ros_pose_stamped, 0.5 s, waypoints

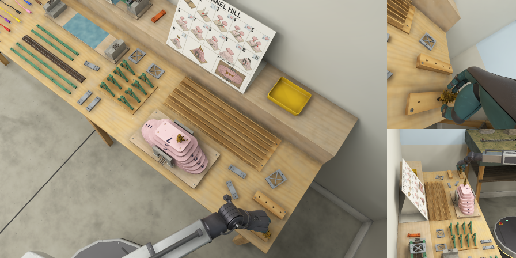R 706 -310 49, -14 -20 -97, 81 -58 0, 38, tips 15 21 122, 24 74 123, 6 73 123, -9 31 78, -19 32 70. Base. Camera 459 -207 1386, 27 23 -93, 66 -75 0
pose: {position: {x: 0.7061, y: -0.3103, z: 0.0490}, orientation: {x: 0.882, y: 0.455, z: -0.109, w: 0.055}}
gripper: {position: 0.0380}
thumb: {thumb_x: 0.0152, thumb_y: 0.0207, thumb_z: 0.1221}
index: {index_x: 0.0238, index_y: 0.0740, index_z: 0.1228}
middle: {middle_x: 0.0059, middle_y: 0.0734, middle_z: 0.1227}
ring: {ring_x: -0.0086, ring_y: 0.0314, ring_z: 0.0782}
little: {little_x: -0.0186, little_y: 0.0323, little_z: 0.0703}
base: {forward: 0.0000, left: 0.0000, turn_left: 0.000}

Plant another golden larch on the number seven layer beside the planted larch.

pose: {position: {x: 0.7047, y: -0.3123, z: 0.0391}, orientation: {x: 0.882, y: 0.455, z: -0.109, w: 0.055}}
gripper: {position: 0.0229}
thumb: {thumb_x: 0.0153, thumb_y: 0.0289, thumb_z: 0.1222}
index: {index_x: 0.0238, index_y: 0.0664, index_z: 0.1228}
middle: {middle_x: 0.0058, middle_y: 0.0639, middle_z: 0.1227}
ring: {ring_x: -0.0085, ring_y: 0.0306, ring_z: 0.0771}
little: {little_x: -0.0181, little_y: 0.0327, little_z: 0.0702}
base: {forward: 0.0000, left: -0.0002, turn_left: 0.000}
